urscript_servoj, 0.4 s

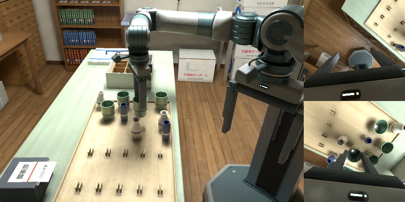R joints 86 71 -82 119 -89 94 72, 490 -406 123, 0 0 -100, -41 -91 0, 56. L joints 96 23 -73 104 -80 107 -97, 550 67 257, 0 0 -100, 0 -100 0, 128. Torso joints 650. Base. Camera 1013 223 632, -58 -62 -53, -73 68 0
servoj([1.5065, 1.2397, -1.4361, 2.0847, -1.5519, 1.6451, 1.2634]) # right
rq_move(143) # right
servoj([1.6673, 0.4093, -1.2768, 1.8139, -1.4002, 1.8701, -1.6983]) # left
rq_move(0) # left
set_torso([0.650])
set_base([0.000, 0.000, 0.0000])

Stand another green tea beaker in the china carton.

servoj([1.5215, 1.2373, -1.4252, 2.0825, -1.5354, 1.6654, 1.2647]) # right
rq_move(159) # right
set_base([0.000, 0.000, -0.0002])
